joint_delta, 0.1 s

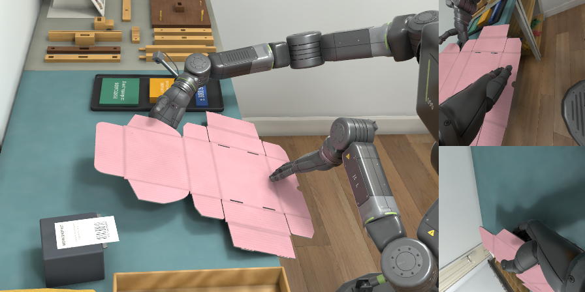R joints 73 33 -63 51 130 -43 79, 736 -152 869, 32 92 21, 48 4 -88, 57, tips 15 11 125, 21 83 126, 4 83 125, -12 84 122, -28 86 110. L joints 53 28 -60 128 43 -90 29, 363 18 771, -8 10 -99, -64 76 13, 29, tips 55 -104 74, 27 -143 97, 5 -153 102, -18 -145 97, -40 -124 85. Torso joints 192. Base. Camera 768 1247 1722, -12 -83 -55, -99 11 5

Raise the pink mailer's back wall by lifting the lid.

R501484491514483526524501t500500500i500500500r500500500 L506493504506498485517499t499500500i500500500m499503504r500501500l500499499 B500500500
